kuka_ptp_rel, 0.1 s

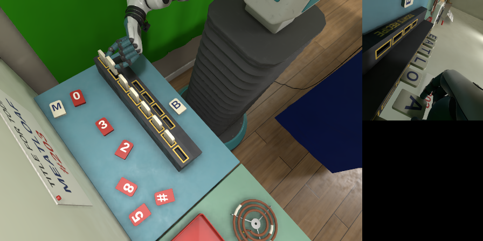R joints -10 25 130 56 -42 -107, 476 -197 149, 96 -1 -29, 2 100 1, 22, tips 15 21 124, 15 71 125, 6 45 63, -10 42 56, -22 42 51. Torso joints 354. Base. Camera 646 234 738, -32 -22 -92, -76 64 11

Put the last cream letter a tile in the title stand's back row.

GRIP(6.3)
